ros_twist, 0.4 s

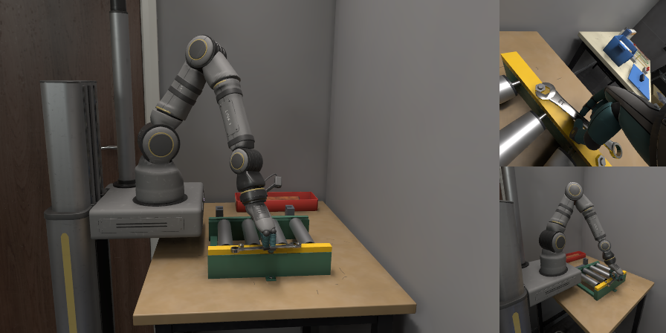R 333 -212 74, 9 19 -98, 17 -97 -17, 3, tips 15 26 91, 16 47 91, 5 37 55. Base. Camera 204 -1097 465, 9 97 -21, 100 -9 1

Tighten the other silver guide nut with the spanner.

twist: {linear: {x: -0.009, y: -0.004, z: 0.041}, angular: {x: 0.00, y: 0.00, z: 0.00}}
gripper: {position: 0.000}
thumb: {thumb_x: 0.000, thumb_y: 0.002, thumb_z: -0.002}
index: {index_x: 0.000, index_y: 0.000, index_z: 0.000}
middle: {middle_x: 0.000, middle_y: 0.001, middle_z: -0.002}
cmd_vel: {linear: {x: 0.000, y: 0.000}, angular: {z: 0.000}}
